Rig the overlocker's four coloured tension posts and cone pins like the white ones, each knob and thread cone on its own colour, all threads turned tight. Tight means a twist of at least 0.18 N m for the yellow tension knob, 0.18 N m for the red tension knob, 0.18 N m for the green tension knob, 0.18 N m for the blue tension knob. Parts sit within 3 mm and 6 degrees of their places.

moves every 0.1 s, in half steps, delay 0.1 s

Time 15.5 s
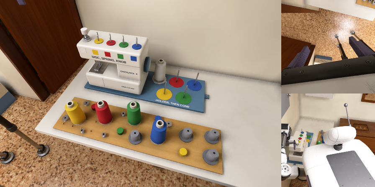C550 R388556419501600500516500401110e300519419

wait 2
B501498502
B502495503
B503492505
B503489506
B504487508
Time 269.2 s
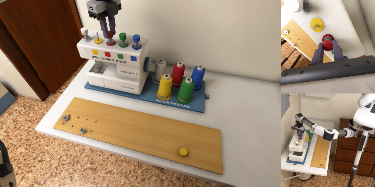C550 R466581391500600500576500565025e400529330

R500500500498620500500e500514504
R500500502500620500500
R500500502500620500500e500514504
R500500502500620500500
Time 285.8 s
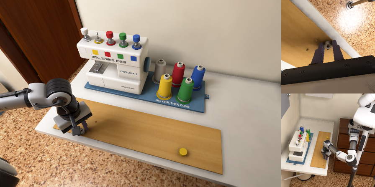C550 R438644322500600500425500433020e359568282

R500500500500500500497
hold
R500500500500500500497
hold
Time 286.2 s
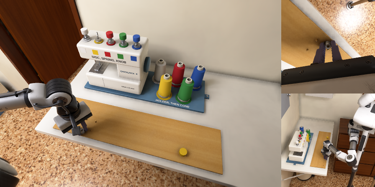C550 R438644322500600500425500433014e359568282

R500498500500500500497
hold
R500500500
R500498500500500500497
R500482500
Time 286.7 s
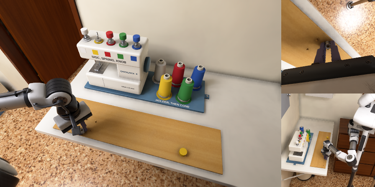C550 R438644322500600500425500433014e359568282

R500462500
R503438508500492500500
R506420519500484500500
R508410533500474500500
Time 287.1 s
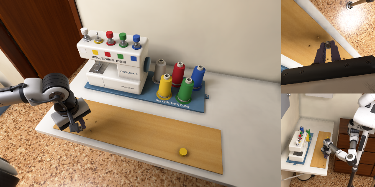C550 R439637323500600500427500432014e358565283

R509410545500466500500
R512414555500462500500
R515420563500462500500
R515424569500462500500
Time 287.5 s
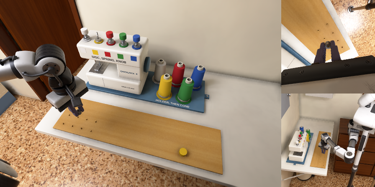C550 R440619331500600500443500418014e360559289

R516426571500462500500
R516428573500460500500
R516432575502460500500
R516436579502462500500e535454551
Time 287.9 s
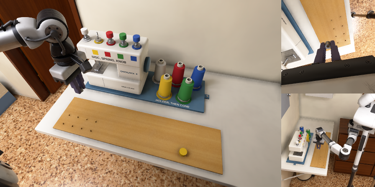C550 R443604345500600499467500406014e365552300

R517438581502462500500
R517438583500462500500
R517440583500462500500
R517442583500462500500
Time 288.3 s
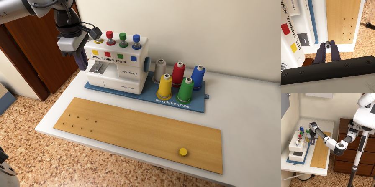C550 R446591361500600500493500400014e373544310

R519444584502462500500e549460545
R519446586502462500500e553456543
R517450587502462500500
R517458583502462500500
